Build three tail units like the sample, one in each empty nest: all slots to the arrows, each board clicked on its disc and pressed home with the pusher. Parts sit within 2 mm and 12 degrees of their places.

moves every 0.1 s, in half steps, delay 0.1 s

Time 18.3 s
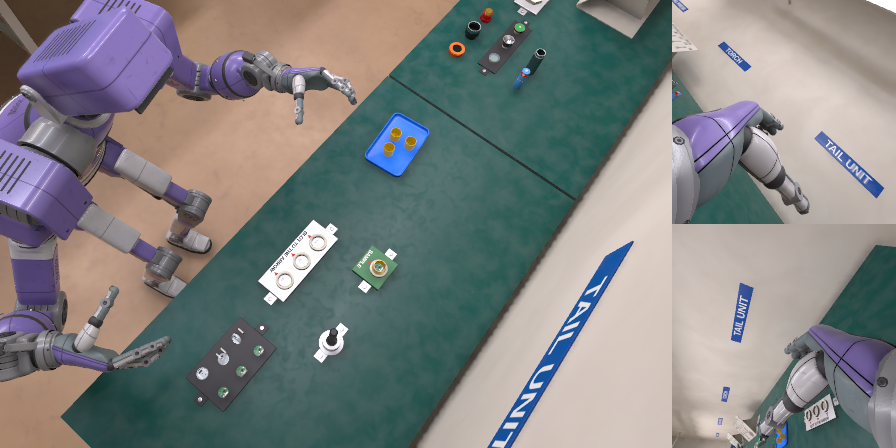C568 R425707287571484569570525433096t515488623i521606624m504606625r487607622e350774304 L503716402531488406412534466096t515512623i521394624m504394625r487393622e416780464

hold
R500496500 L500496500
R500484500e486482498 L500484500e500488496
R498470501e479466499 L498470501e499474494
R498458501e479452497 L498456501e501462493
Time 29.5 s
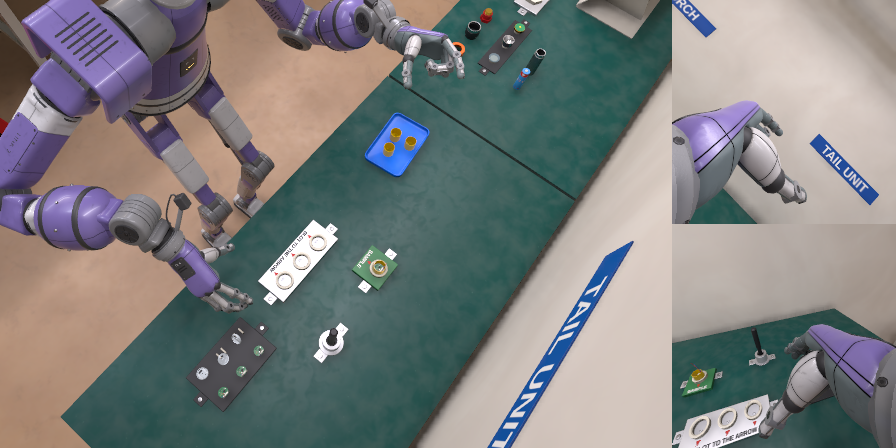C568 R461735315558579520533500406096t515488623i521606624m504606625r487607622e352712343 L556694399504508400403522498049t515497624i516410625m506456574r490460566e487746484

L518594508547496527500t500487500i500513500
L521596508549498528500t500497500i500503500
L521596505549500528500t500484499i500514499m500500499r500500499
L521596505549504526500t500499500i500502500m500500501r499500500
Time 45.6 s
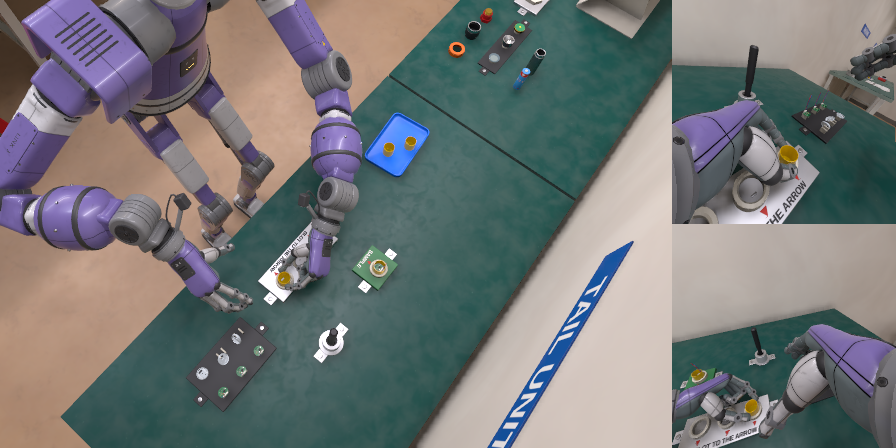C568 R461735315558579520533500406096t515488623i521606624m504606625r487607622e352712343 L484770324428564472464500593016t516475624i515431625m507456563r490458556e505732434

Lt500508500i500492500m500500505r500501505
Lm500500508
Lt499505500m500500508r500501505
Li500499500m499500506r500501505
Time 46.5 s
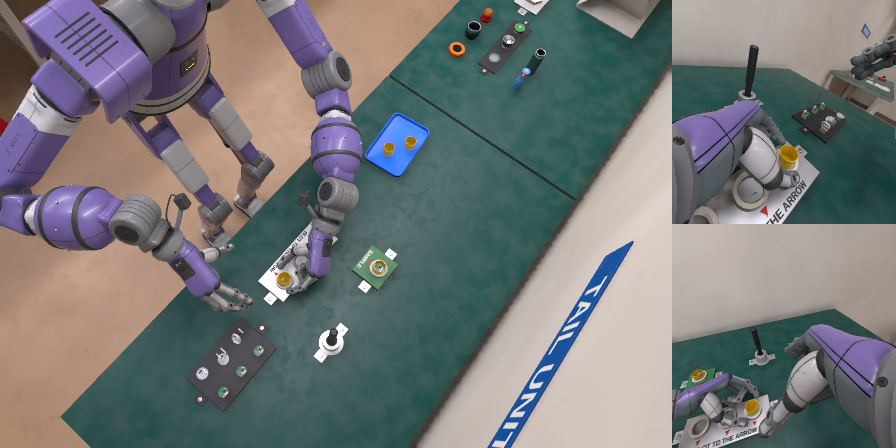C568 R461735315558579520533500406096t515488623i521606624m504606625r487607622e352712343 L484770324428564472464500593028t515483624i515424626m506457574r490460566e505732434

L508456512500498500500e528486518
L527438532500492500500e543486542
L546434555500488500500
L561450577500488500500
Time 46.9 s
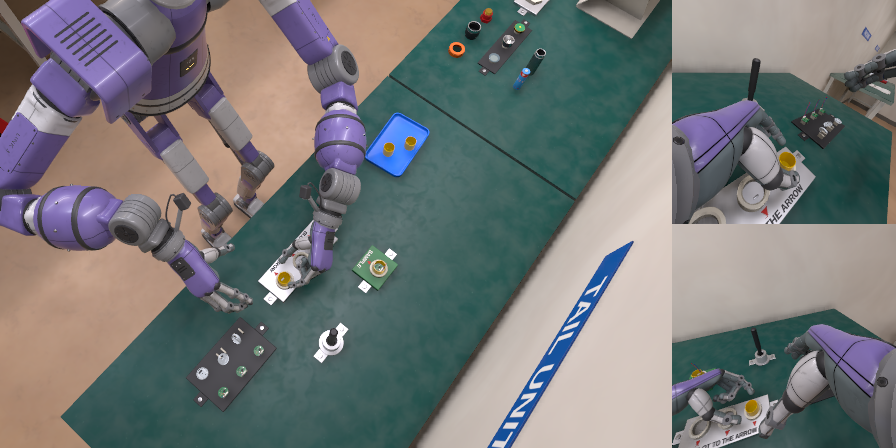C568 R461735315558579520533500406096t515488623i521606624m504606625r487607622e352711343 L488760328430564470460500592028t515483624i515424626m506457574r490460566e512730442

L570464586500488500500
L572484588501488501500
L572496588501486501500
L575500591500486500500
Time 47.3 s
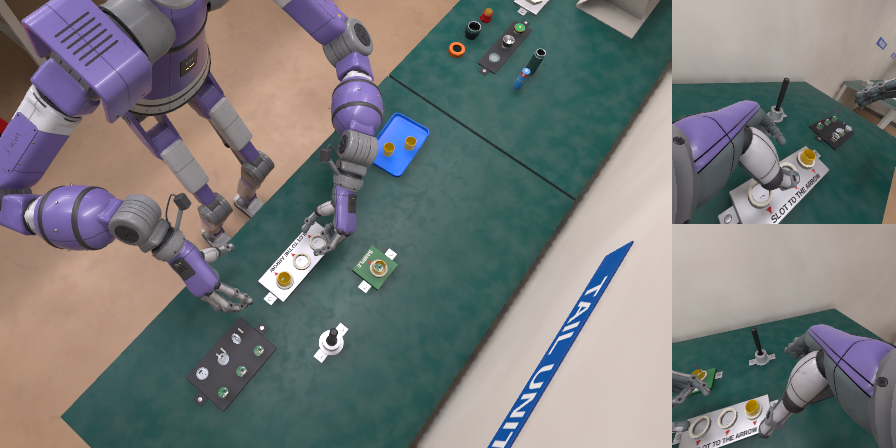C568 R461735315558579520533500406096t515488623i521606624m504606625r487607622e352712343 L504754348433564462450499587028t515483624i515424626m506457574r490460566e518728462

L575500591500488500500e518476595
L574500590500488500500e514470591
L574502590499486501500e509468588
L572500588499486501500
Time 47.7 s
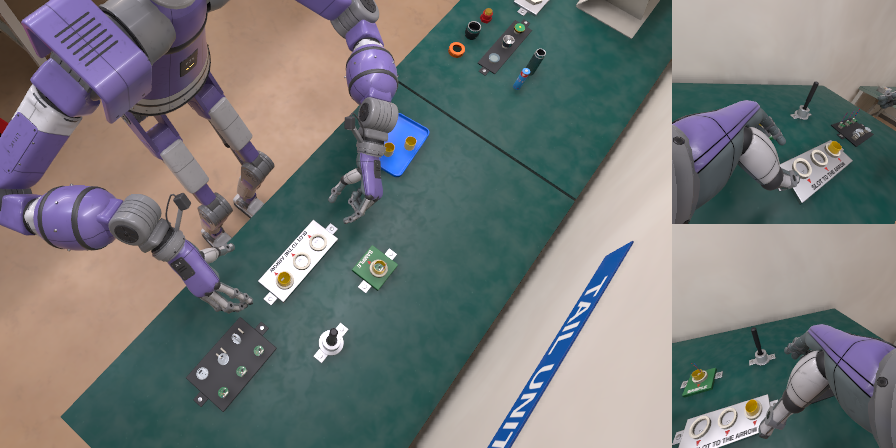C568 R461735315558579520533500406096t515488623i521606624m504606625r487607622e352711343 L519754366438564456442500581028t515483624i515424626m506457574r490460566e521723481

L575502591500486500500
L572500588500488500500
L575500591500488500500
L575500591500486500500
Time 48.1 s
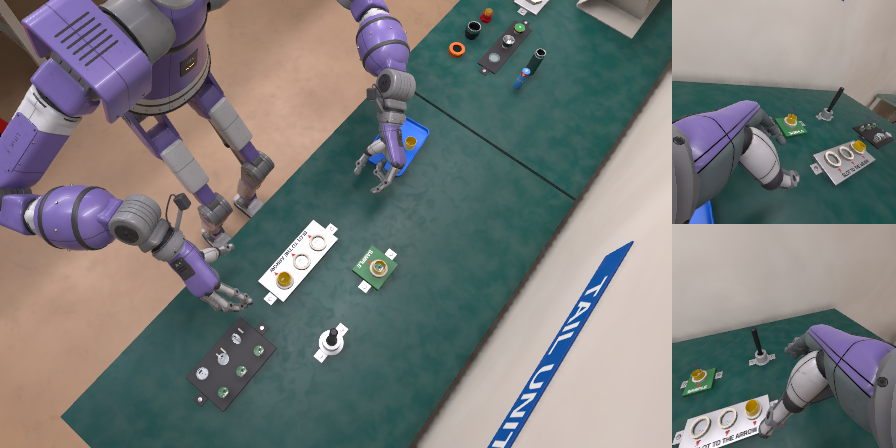C568 R461735315558579520533500406096t515488623i521606624m504606625r487607622e352712343 L533754383442564450435500576028t515483624i515424626m506457574r490460566e520716497

L575502591501486501500
L572506588501486501500
L572512586500486500500
L570528583500486500500
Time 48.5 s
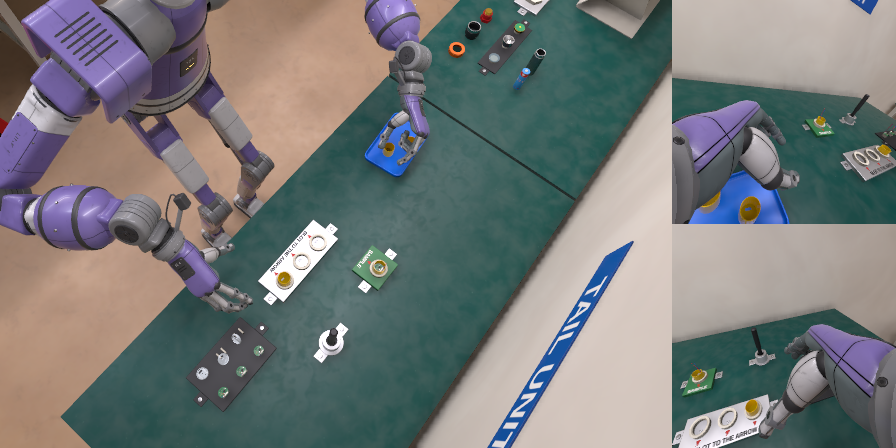C568 R461735315558579520533500406096t515488623i521606624m504606625r487607622e352712343 L551755404448564444427500568028t515483624i515424626m506457574r490460566e517710508

L560546573500488500500
L542552554500492500500
L526544533500494500500
L511526514
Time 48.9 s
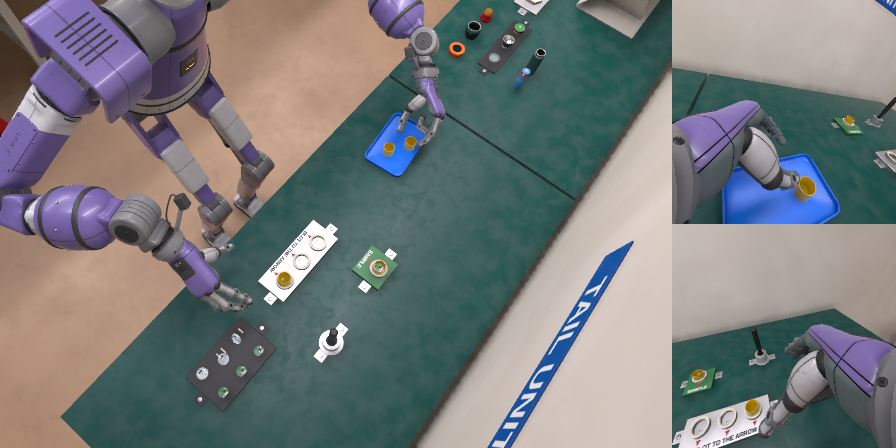C568 R461735315558579520533500406096t515488623i521606624m504606625r487607622e352712343 L560763415451564441423500564028t515483624i515424626m506457574r490460566e513714508

L504512504
L500502500501500499500
hold
hold
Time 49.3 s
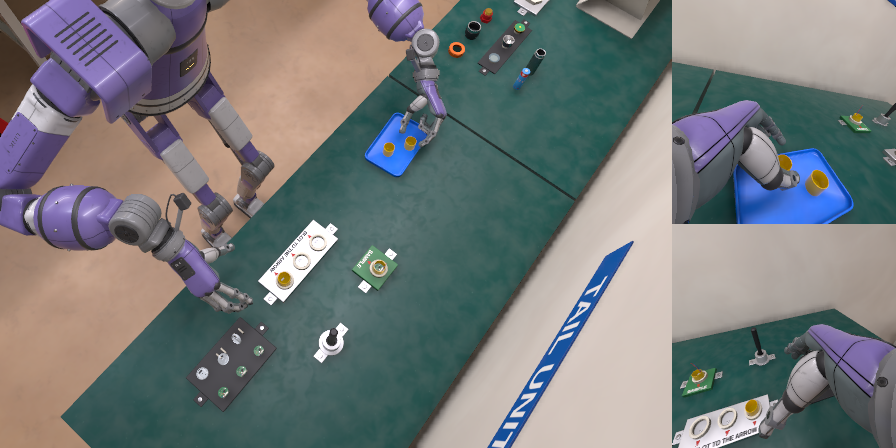C568 R461735315558579520533500406096t515488623i521606624m504606625r487607622e352711343 L561765416452564440422500563028t515483624i515424626m506457574r490460566e513715508

L501514499t500498500i500502500e502502496
L501526499
L501528499t501494499i501507499m500500499r500500499
L500522500t500500501i500501500m500500501r500500501
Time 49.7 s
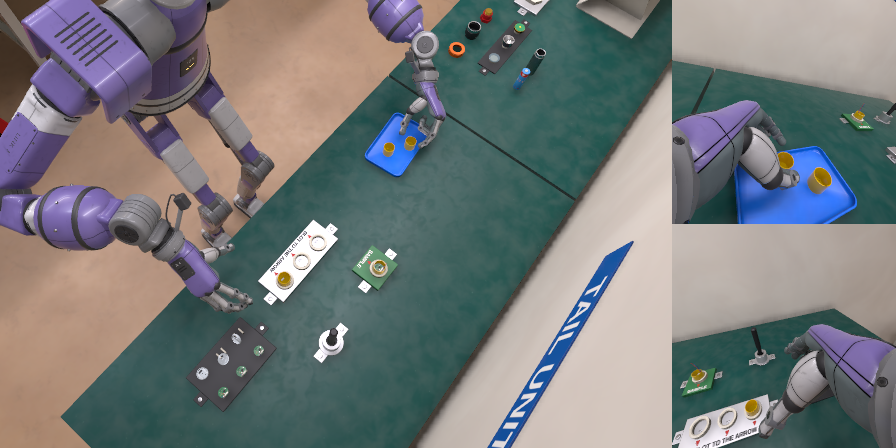C568 R461735315558579520533500406096t515488623i521606624m504606625r487607622e352712343 L561769416452564440422500563026t515481624i515425625m506457574r490460566e513717507

L500514500t500496500i500504500m500499500r500499500
Lt500500501i499500500m500500501r500500501
Lt500497499i500503499
Lt499500500i500499500
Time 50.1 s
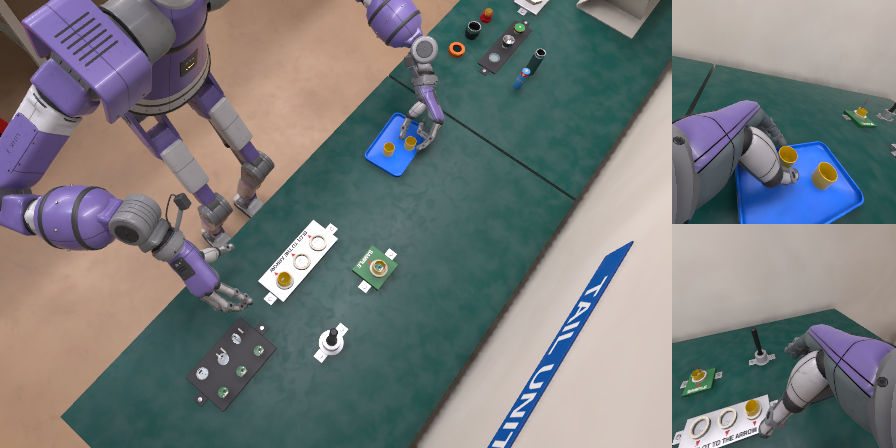C568 R461735315558579520533500406096t515488623i521606624m504606625r487607622e352712343 L561771416452564440422500563020t515478624i515428625m506457574r490460566e513718506

Lt500497500i500502500
Lt500496500i500503500
Lt500495500i500504500
Lt500495500i500504500
Lt500496500i500503500
